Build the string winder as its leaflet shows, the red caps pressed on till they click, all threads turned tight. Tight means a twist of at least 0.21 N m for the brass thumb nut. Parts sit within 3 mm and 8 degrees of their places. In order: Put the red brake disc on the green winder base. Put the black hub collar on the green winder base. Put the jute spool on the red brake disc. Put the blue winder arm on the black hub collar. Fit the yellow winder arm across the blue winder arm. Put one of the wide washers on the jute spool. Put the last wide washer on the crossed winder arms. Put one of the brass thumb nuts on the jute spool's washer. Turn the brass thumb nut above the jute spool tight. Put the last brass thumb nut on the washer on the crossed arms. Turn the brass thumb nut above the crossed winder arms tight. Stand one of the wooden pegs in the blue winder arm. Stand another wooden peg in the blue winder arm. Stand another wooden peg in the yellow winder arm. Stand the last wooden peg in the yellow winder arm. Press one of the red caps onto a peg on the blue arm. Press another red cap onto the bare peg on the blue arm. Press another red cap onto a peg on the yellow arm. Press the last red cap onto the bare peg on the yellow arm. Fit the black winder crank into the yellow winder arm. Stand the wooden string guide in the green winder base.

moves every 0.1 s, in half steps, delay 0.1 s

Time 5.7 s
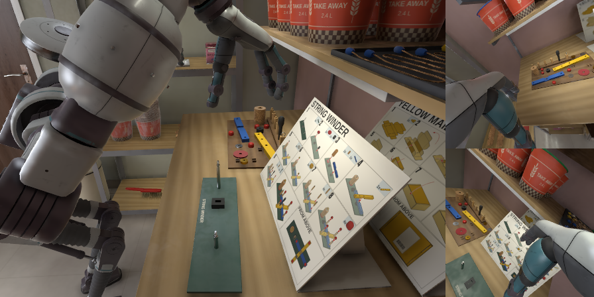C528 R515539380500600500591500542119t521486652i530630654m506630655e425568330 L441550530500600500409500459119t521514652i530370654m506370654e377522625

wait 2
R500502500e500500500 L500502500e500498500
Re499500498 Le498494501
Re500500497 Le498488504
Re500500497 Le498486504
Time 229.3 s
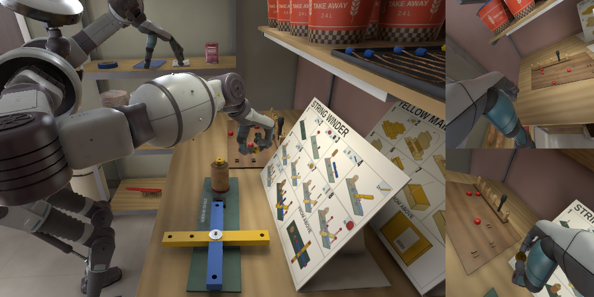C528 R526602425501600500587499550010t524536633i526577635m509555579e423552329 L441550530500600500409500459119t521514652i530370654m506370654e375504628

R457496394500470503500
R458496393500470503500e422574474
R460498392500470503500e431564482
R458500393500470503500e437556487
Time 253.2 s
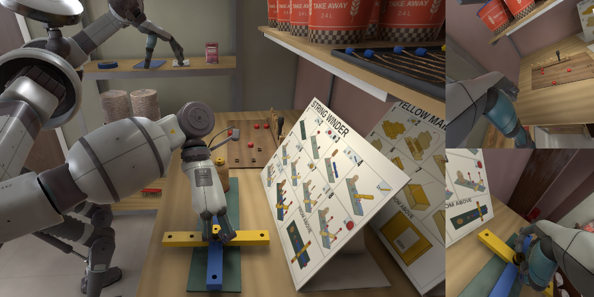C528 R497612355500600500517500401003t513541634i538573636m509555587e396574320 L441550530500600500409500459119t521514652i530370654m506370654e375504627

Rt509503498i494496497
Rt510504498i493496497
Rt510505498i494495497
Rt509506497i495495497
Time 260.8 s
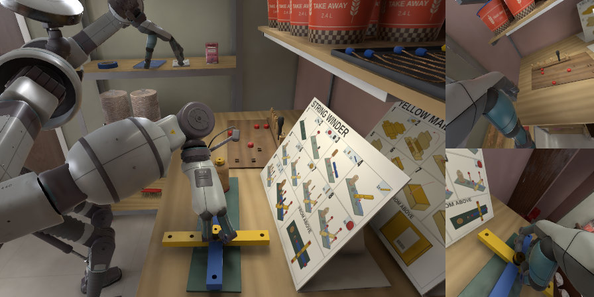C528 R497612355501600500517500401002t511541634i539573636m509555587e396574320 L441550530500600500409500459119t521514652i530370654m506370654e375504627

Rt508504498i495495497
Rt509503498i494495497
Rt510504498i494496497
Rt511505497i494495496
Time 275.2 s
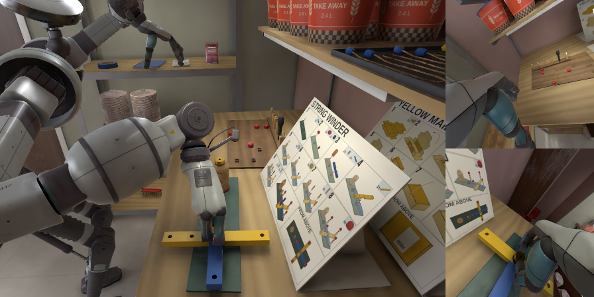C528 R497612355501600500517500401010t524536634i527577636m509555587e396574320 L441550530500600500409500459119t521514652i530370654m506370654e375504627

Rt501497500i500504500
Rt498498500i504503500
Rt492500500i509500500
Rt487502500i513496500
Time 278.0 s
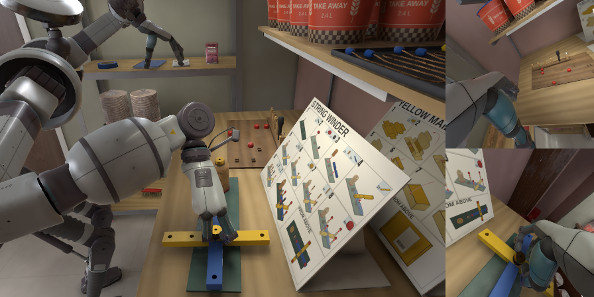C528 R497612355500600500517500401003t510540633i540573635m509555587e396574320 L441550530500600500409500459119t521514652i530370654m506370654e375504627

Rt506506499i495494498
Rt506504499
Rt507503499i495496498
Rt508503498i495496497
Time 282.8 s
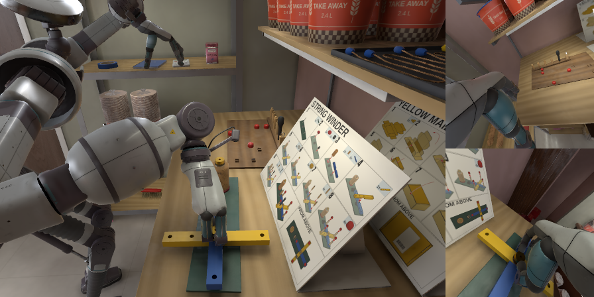C528 R497612355501600500517500401009t522536634i528577636m509555587e396574320 L441550530500600500409500459119t521514652i530370654m506370654e375504627

Rt503499499i498501499
Rt502498499i500504499
Rt500498499i501504499
Rt496499500i506502500
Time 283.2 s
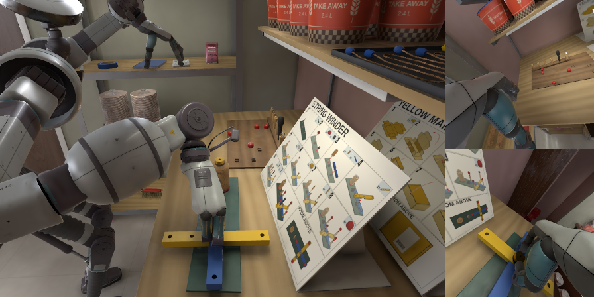C528 R497612355501600500517500401013t524534633i526580635m509555587e396574320 L441550530500600500409500459119t521514652i530370654m506370654e375504627

Rt490501500i511499500
Rt486503500i514495500
Rt488505500i510494500
Rt495506500i504493500
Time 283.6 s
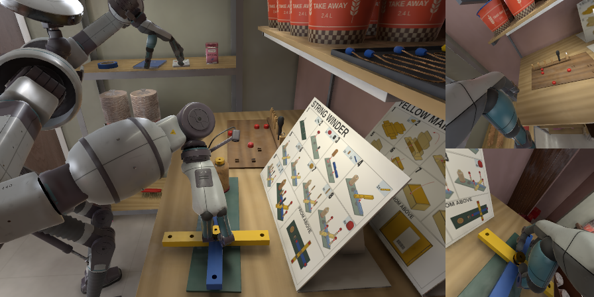C528 R497612355500600500517500401009t511536633i541577635m509555587e396574320 L441550530500600500409500459119t521514652i530370654m506370654e375504627

Rt502508499i498492498
Rt506509499i495491498
Rt506506499i495493498
Rt506504499i495495498
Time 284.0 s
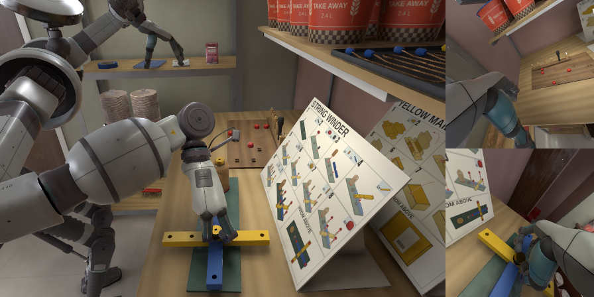C528 R497612355500600500517500401001t511541634i540572636m509555587e396574320 L441550530500600500409500459119t521514652i530370654m506370654e375504627

Rt507504498i495495497
Rt507503498i494496497
Rt509503498i494496497
Rt510503498i494496497
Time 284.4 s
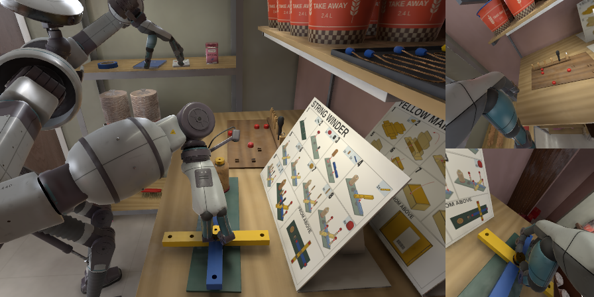C528 R497612355500600500517500401005t514539634i535574636m509555587e396574320 L441550530500600500409500459119t521514652i530370654m506370654e375504627

Rt510504498i494495497
Rt509506498i494495497
Rt508506497
Rt504499499i497500499
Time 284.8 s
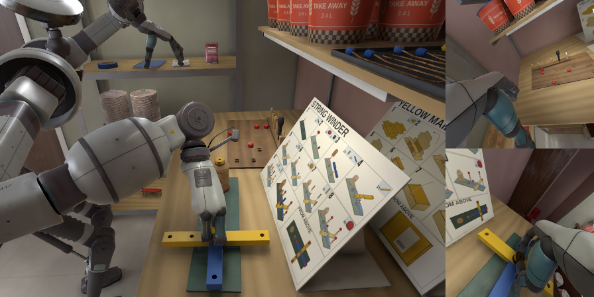C528 R497612355501600500517500401010t522536634i527577636m509555587e396574320 L441550530500600500409500459119t521514652i530370654m506370654e375504627

Rt503498499i500503499
Rt501497499i500504499
Rt498499500i503503500
Rt492500500i508500500
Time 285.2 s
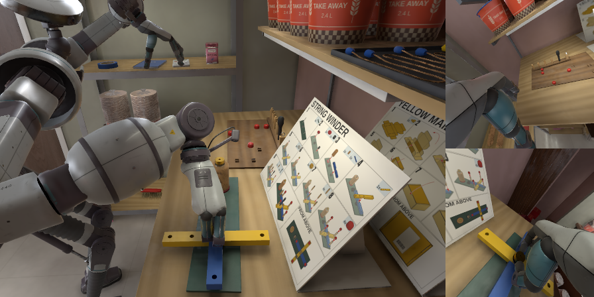C528 R497612355501600500517500401014t524533633i527581635m509555587e396574320 L441550530500600500409500459119t521514652i530370654m506370654e375504627

Rt487502500i513496500
Rt486504500i512494500
Rt492506500i507494500
Rt499508500i500493499
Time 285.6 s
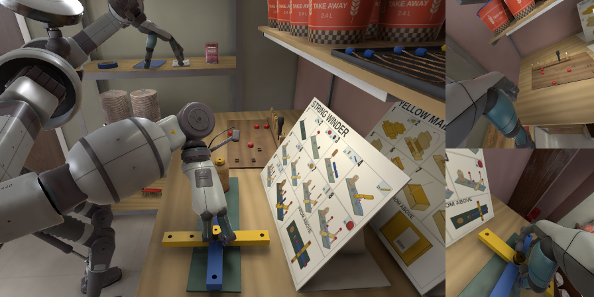C528 R497612355500600500517500401008t509537634i541576636m509555587e396574320 L441550530500600500409500459119t521514652i530370654m506370654e375504627

Rt505509499i496491498
Rt506508498i495492497
Rt506505499
Rt507504498i495495497
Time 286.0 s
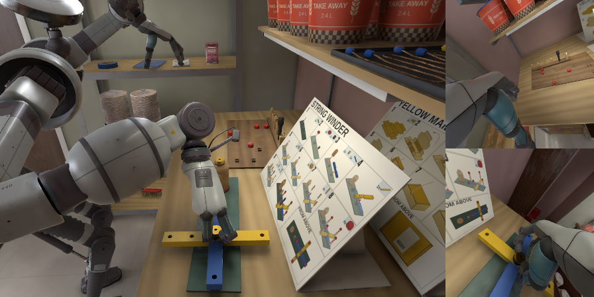C528 R497612355500600500517500401001t511541634i540572636m509555587e396574320 L441550530500600500409500459119t521514652i530370654m506370654e375504627

Rt507503498i494496497
Rt509503498i494496497
Rt510503498i494496497
Rt511504498i494495497
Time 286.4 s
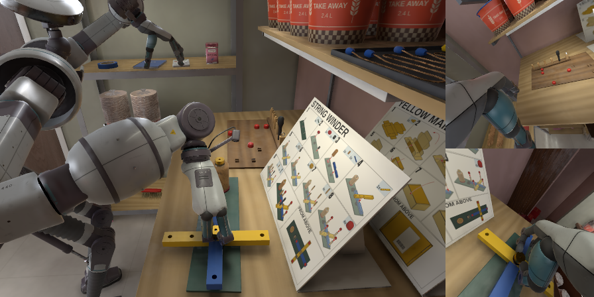C528 R497612355500600500517500401006t515538634i535575636m509555587e396574320 L441550530500600500409500459119t521514652i530370654m506370654e375504627

Rt510505497i494495497
Rt509506497i495494497
hold
Rt503499499i498502499
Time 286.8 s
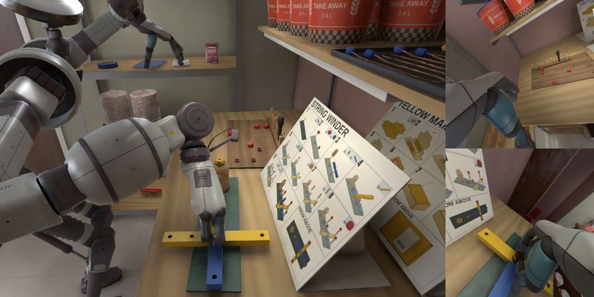C528 R497612355501600500517500401009t523536634i527577636m509555587e395574320 L441550530500600500409500459119t521514652i530370654m506370654e375504627

Rt502497499i500505499
Rt500498499i502504499
Rt495499500i507501500
Rt488501500i511497500
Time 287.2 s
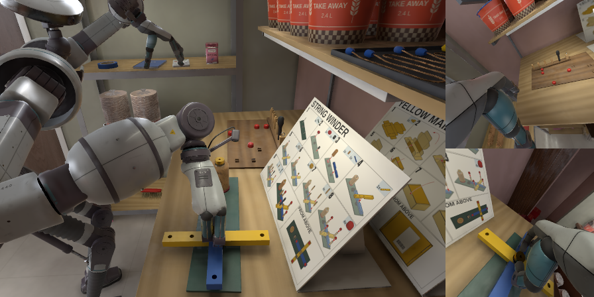C528 R497612355501600500517500401014t523533633i529581635m509555587e396574320 L441550530500600500409500459119t521514652i530370654m506370654e375504627

Rt486504500i513494500
Rt489505500i508494500
Rt496506500i502494500
Rt503508499i497492498
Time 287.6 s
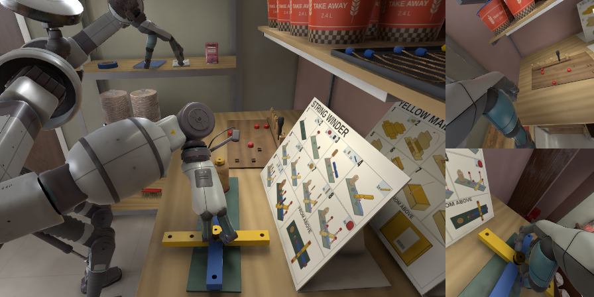C528 R497612355500600500517500401006t509538633i541575635m509555587e396574320 L441550530500600500409500459119t521514652i530370654m506370654e375504627

Rt506509499i495491498
Rt507506499i496493498
Ri495495498
Rt507504498i495495497
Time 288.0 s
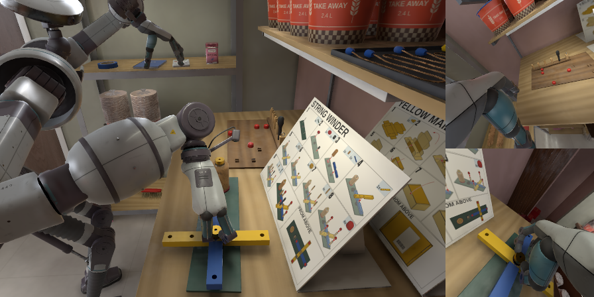C528 R497612355500600500517500401002t512541634i539572636m509555587e396574320 L441550530500600500409500459119t521514652i530370654m506370654e375504627

Rt508503498i494496497
R500502500t510503498i494496497
Rt510504498i493496497
Rt510505497i493495496
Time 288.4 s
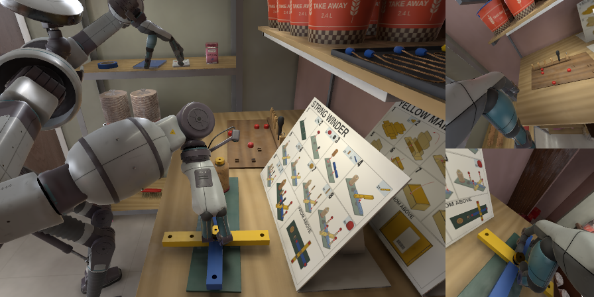C528 R497612355500600500517500401007t517537634i533576636m509555587e396574320 L441550530500600500409500459119t521514652i530370654m506370654e375504627

Rt510506497
Ri497494497
Rt504499500i499501500
Rt502498500i499504500
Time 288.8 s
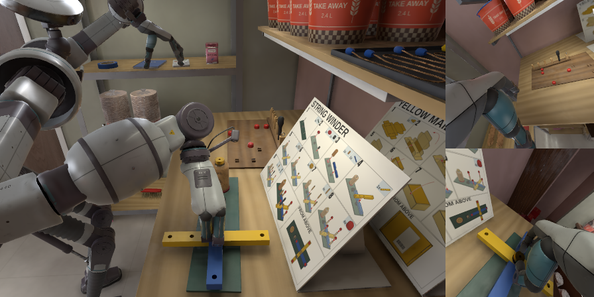C528 R497612355501600500517500401010t524536634i527577636m509555587e395575320 L441550530500600500409500459119t521514652i530370654m506370654e375504627

Rt501497500i501504500
Rt497498499i504502499
Rt491500500i510499500
Rt486503500i513496500
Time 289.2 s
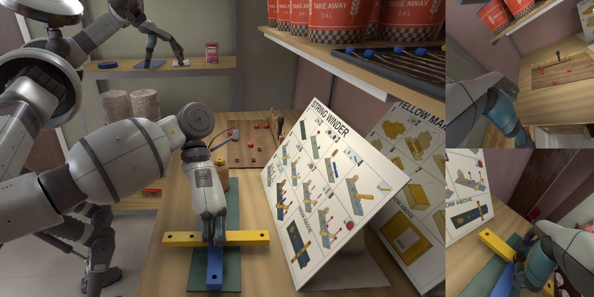C528 R497612355500600500517500401014t521533634i531581635m509555587e396574320 L441550530500600500409500459119t521514652i530370654m506370654e375504627

Rt487505500i511494500
Rt493506499i505494499
Rt501508499i499492499
Rt505509499i495491498
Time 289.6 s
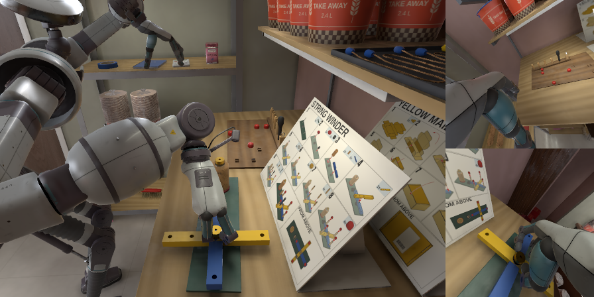C528 R497612355500600500517500401004t509540633i541574635m509555587e396574320 L441550530500600500409500459119t521514652i530370654m506370654e375504627

Rt507506499
Ri495494498
Rt507504498i495495497
Rt508504498i494495497
